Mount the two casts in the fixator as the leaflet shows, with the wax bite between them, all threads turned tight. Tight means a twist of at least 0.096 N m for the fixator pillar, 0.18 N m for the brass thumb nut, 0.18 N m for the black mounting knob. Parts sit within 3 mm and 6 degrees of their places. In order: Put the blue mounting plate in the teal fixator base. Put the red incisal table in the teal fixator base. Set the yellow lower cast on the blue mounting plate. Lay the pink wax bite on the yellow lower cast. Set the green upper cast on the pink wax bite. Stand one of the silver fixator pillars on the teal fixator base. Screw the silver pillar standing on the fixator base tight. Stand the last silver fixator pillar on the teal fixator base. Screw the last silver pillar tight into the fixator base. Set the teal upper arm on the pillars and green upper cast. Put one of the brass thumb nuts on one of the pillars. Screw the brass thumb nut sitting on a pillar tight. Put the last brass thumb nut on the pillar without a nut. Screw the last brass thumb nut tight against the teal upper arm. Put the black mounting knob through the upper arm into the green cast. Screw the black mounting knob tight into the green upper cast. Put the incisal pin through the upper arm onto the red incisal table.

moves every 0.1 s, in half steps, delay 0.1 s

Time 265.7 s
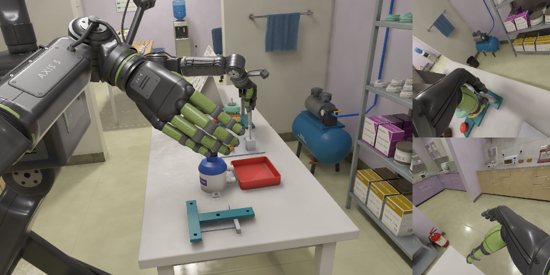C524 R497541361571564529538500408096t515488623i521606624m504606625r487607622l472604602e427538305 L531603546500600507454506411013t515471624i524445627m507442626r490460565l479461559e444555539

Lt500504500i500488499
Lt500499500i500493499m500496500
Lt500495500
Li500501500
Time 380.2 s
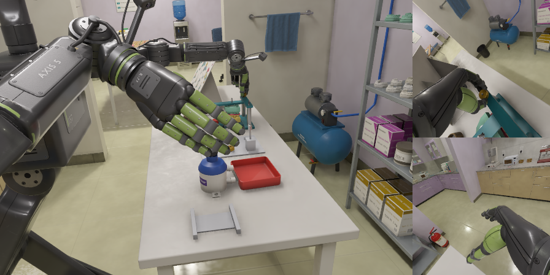C524 R497541362571564529538500408096t515488623i521606624m504606625r487607622l472604602e427538305 L527596573499600501479501402018t511470624i526439625m511435625r490459572l478460565e445543539

Lt497500500i503501500m501498500
Lt497503500i505498500m501496500
Lt498504500i504497500m500495500
Lt502504500i500495500m497498500
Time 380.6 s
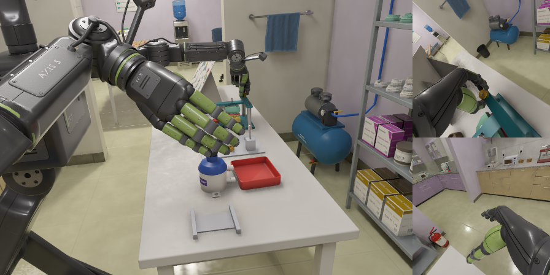C524 R497541362571564529538500408096t515488623i521606624m504606625r487607622l472604602e427538305 L527596573499600501478501402020t507471624i531439625m512432625r490459572l478460565e445543539

Lt508504500i494493500m492501500
Lt513502500i490493500m489505500
Lt512500500i490495500m490506500
Lt507495499i493500500m495507499
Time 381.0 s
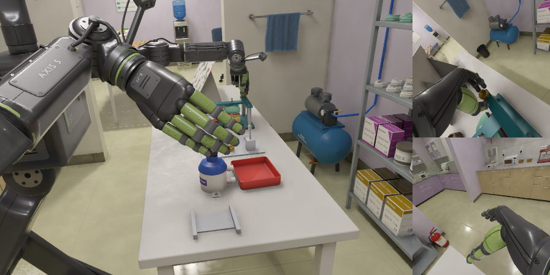C524 R497541362571564529538500408096t515488623i521606624m504606625r487607622l472604602e427538305 L527596573499600501478501402028t517475624i524431625m502433626r490459572l478460565e445543539

Lt501488498i497507499m501508498
Lt498483496i499511498m504510497
Lt494486497i500511498m504506499
hold
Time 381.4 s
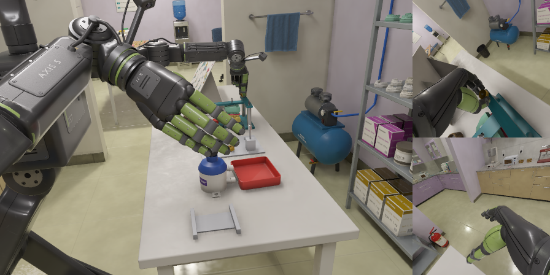C524 R497541362571564529538500408096t515488623i521606624m504606625r487607622l472604602e427538305 L527596573499600501478501402017t521469624i519434625m502440625r490459572l478460565e445543539

Lt494487496m503505498
Li501510497m503505497
Lt495485495i502510497m503505497
Lt495484495i503510497m503505497
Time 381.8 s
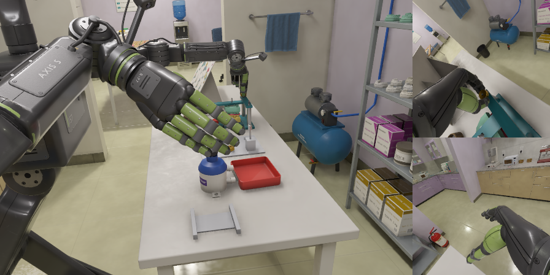C524 R497541362571564529538500408096t515488623i521606624m504606625r487607622l472604602e427538305 L528596573499600501479501402018t518470624i520436625m505438625r490459572l478460565e445543539

Li502511497m503505497
Lt496483495i501511497m503505497
hold
Lt497500500i502501500m502499500
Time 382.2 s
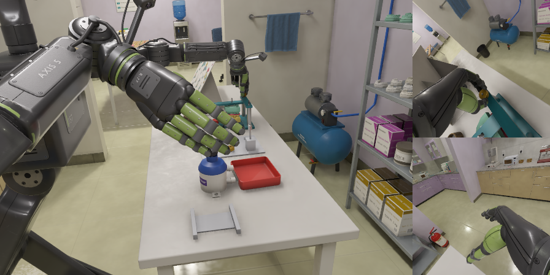C524 R497541362571564529538500408096t515488623i521606624m504606625r487607622l472604602e427538305 L527596573499600501479501402018t513470624i526438625m510435625r490459572l478460565e445543539

Lt497503500i503498500m500497500
Lt497504500i504497500m499495500
Lt499503500i502496500m497497500
Lt504503500i497495500m494500500
